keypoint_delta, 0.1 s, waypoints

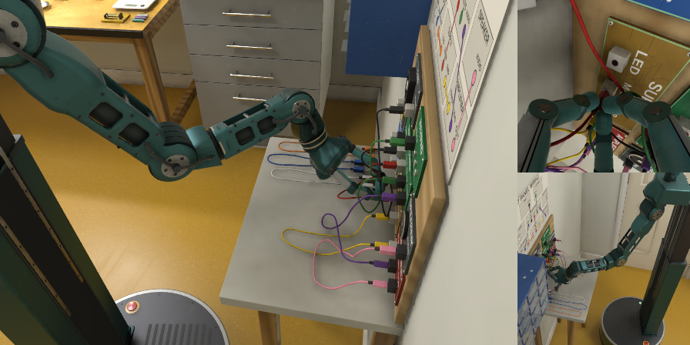R 198 669 622, 75 38 -55, 19 -91 -36, 7, tips 0 -15 153, 6 4 150, -12 7 152. Camera 746, -4 69 72, 100 6 0

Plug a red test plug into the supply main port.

R467481526495516504502484491t500495500i511507503m494503500
